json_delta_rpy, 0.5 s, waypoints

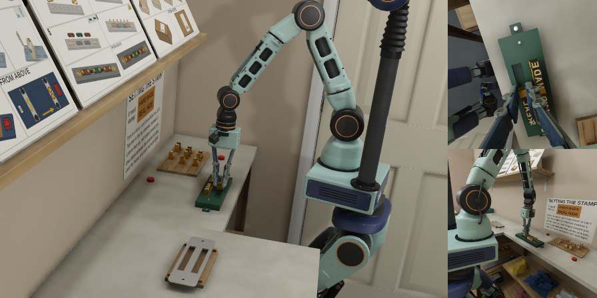R 379 164 883, -1 1 -100, 97 23 -1, 15. Base. Camera -293 1864 1665, 34 -87 -35, -91 -40 10

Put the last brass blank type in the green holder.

{"arm": {"position": {"x": 0.8, "y": -4.3, "z": -4.2}, "rotation": {"roll": 0.0, "pitch": -0.1, "yaw": 0.1}, "grip": 0.08}, "base": {"forward": -0.1, "left": -0.1, "turn_left": 0.0}}
